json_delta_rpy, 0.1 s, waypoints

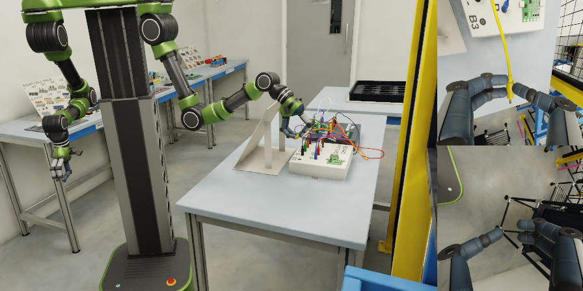R 257 -220 907, 55 1 -84, 84 0 55, 20, tips 0 -19 129, 12 18 130, -12 18 131. L 337 719 1053, 14 21 -97, 63 74 25, 5, tips 0 11 128, 12 -11 130, -12 -11 131. Base. Camera 1523 430 1505, -93 -1 -36, 2 100 -7

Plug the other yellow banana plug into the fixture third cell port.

{"right": {"position": {"x": -0.4, "y": -0.1, "z": 0.1}, "rotation": {"roll": 0.0, "pitch": -0.1, "yaw": 0.0}, "grip": 0.17, "thumb": {"thumb_x": 0.0, "thumb_y": 0.3, "thumb_z": -0.2}, "index": {"index_x": 0.0, "index_y": 0.5, "index_z": 0.4}, "middle": {"middle_x": 0.0, "middle_y": -0.6, "middle_z": 0.0}}, "left": {"position": {"x": -6.8, "y": 5.3, "z": -2.8}, "rotation": {"roll": 4.2, "pitch": 8.1, "yaw": 1.8}, "grip": 0.00, "thumb": {"thumb_x": 0.0, "thumb_y": -6.9, "thumb_z": -5.0}, "index": {"index_x": 0.0, "index_y": 6.1, "index_z": -3.1}, "middle": {"middle_x": 0.0, "middle_y": 6.0, "middle_z": -3.0}}, "base": {"forward": -0.4, "left": 0.2, "turn_left": 0.0}}
